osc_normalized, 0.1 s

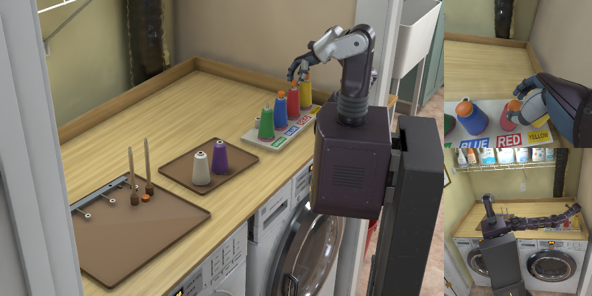R 220 -723 158, 29 37 -88, 63 -77 -11, 32, tips 13 17 104, 20 62 105, 5 61 105, -8 34 54, -19 34 48. Base. Camera 107 1213 1054, 16 -84 -52, -98 -19 0

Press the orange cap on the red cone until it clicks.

[-0.001, 0.003, 0.012, -0.083, 0.068, 0.006, 0.21, 0.000, 0.000, 0.000, 0.000, 0.000, 0.000, 0.000, 0.000, 0.000, 0.000, 0.000, 0.000, 0.000, 0.000, 0.000, 0.000, 0.000, 0.000]
